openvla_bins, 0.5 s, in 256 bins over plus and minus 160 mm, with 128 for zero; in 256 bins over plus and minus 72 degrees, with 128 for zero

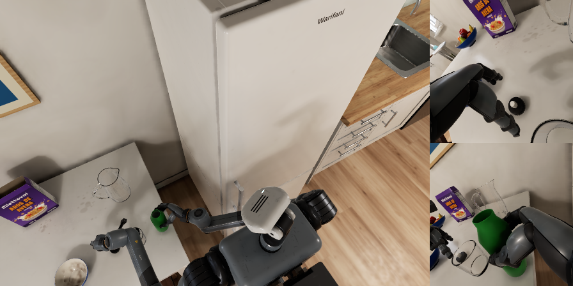R -266 366 1382, -79 57 22, -42 -76 50, 60, tips 16 10 124, 27 86 124, 6 86 124, -16 82 121. L -499 479 1353, 5 54 84, 99 6 -9, 96, tips 18 13 122, 29 -105 124, 6 -107 124, -13 -40 67. Camera 2217, -4 -54 -84

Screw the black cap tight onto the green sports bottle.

128 128 128 128 128 128 119 128 128 128 128 128 128 128 128 128 128 128 128 127 142 150 128 128 128 190 127 115 130 127 139 129 128 141 128 128 128 128
